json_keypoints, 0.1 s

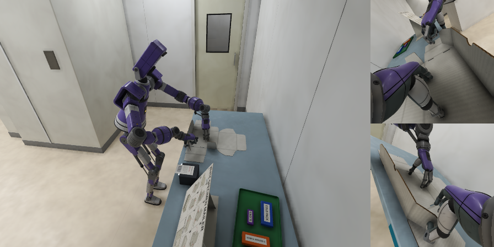R 446 -144 44, 17 11 -98, 81 55 20, 30, tips 16 16 107, 16 79 107, 6 43 74, -10 40 66. L 520 40 17, 1 0 -100, -22 98 0, 85, tips 16 2 125, 21 -97 126, 3 -100 125, -12 -100 122. Base. Camera 675 -1299 995, -19 82 -54, 98 20 -4
{"right": {"points": [426.2, -157.1, 161.9, 425.6, -158.0, 39.3, 466.6, -130.4, 49.3], "thumb": [15.9, 15.7, 107.0], "index": [15.9, 78.7, 107.3], "middle": [6.2, 43.5, 74.2], "ring": [-9.8, 40.5, 66.2]}, "left": {"points": [518.1, 40.6, 136.5, 508.0, 91.8, 16.3, 531.3, -10.9, 16.7], "thumb": [15.6, 1.8, 125.3], "index": [21.1, -97.2, 125.8], "middle": [3.3, -99.6, 124.7], "ring": [-12.4, -99.9, 121.6]}, "base": [0.0, 0.0, 0.000]}

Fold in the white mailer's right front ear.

{"right": {"points": [449.0, -134.5, 166.0, 444.6, -137.9, 43.6, 484.7, -109.0, 51.6], "thumb": [15.4, 16.5, 106.6], "index": [15.9, 78.8, 107.3], "middle": [6.5, 43.5, 74.4], "ring": [-9.8, 40.0, 66.2]}, "left": {"points": [516.6, 44.1, 122.4, 504.9, 97.1, 2.5, 528.4, -8.5, 2.3], "thumb": [15.0, 3.3, 125.2], "index": [21.1, -97.4, 125.8], "middle": [4.2, -100.7, 125.7], "ring": [-12.4, -100.3, 121.6]}, "base": [0.1, 0.0, 0.000]}
